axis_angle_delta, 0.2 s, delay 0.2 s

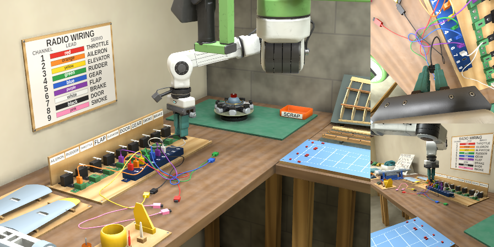R 730 -45 141, 0 3 -100, 97 -23 -1, 17. Base. Camera -406 1360 756, 59 -74 -31, -79 -61 -3

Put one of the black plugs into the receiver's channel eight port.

position: 6.9 -4.1 -1.5; rotation: 0.94 -0.14 0.30 35.1; gripper: 0.0
